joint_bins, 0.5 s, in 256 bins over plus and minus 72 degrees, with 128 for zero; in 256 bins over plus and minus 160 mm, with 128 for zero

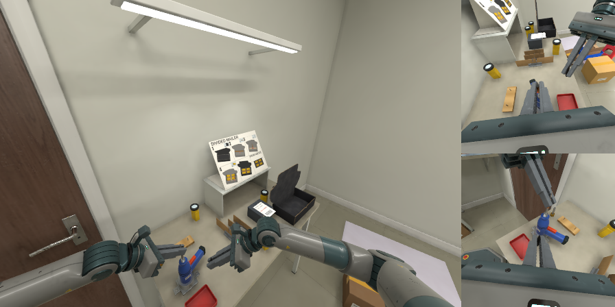R joints 38 46 -53 124 -116 56 -8, 529 -71 966, 26 69 -68, 94 -35 0, 7. L joints 65 45 -84 120 -127 39 21, 588 31 1001, 38 -68 -63, -88 -48 0, 7. Torso joints 806. Base. Camera 144 -27 1568, 88 -27 -39, -29 -96 0

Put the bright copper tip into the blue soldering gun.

128 128 128 128 128 128 128 0 128 128 128 128 128 128 128 62 128 128 128 128
